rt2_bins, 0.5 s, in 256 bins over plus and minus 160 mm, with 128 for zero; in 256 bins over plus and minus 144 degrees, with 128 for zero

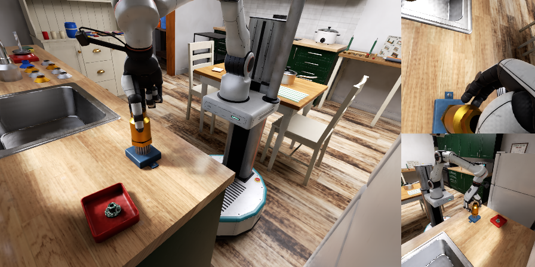R 665 60 132, 19 33 -93, -50 -78 -38, 70, tips 21 21 177, 34 111 178, 9 113 178, -14 58 86, -31 58 76. Base. Camera 946 528 449, -65 -53 -55, -67 74 7

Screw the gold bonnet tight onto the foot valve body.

0 130 130 127 128 128 182 127 128 129 128 128 128 128 128 127 128 128 128 131 129 126 133 128 128 128
